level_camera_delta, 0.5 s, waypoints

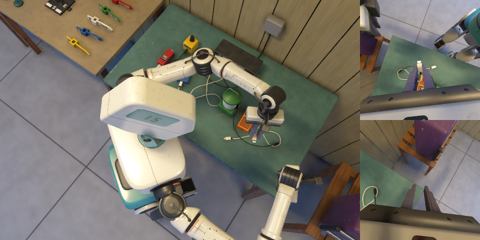R 424 1176 111, 33 94 -7, -21 0 -98, 28. L 275 1095 321, -3 98 -20, -99 -1 12, 16. Base. Camera 2095, -2 94 33, 100 3 0

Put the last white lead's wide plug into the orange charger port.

R500500500 L563478538501456500484 B500500500
